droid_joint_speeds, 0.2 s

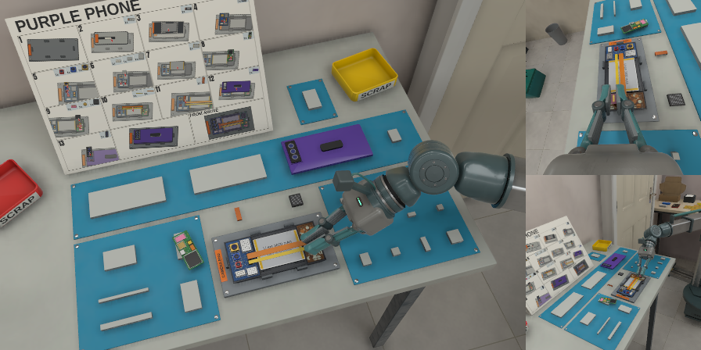R joints 30 90 141 129 40 -48 139, 871 -343 43, 82 8 -57, 0 -99 -14, 8. Torso joints 531. Base. Camera 1011 -22 813, -10 -52 -85, -97 24 -4

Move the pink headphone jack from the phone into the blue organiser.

[0.14, 0.01, 0.071, 0.071, -0.06, -0.01, -0.24, 0.94, 0.000, 0.000, 0.000, 0.00]
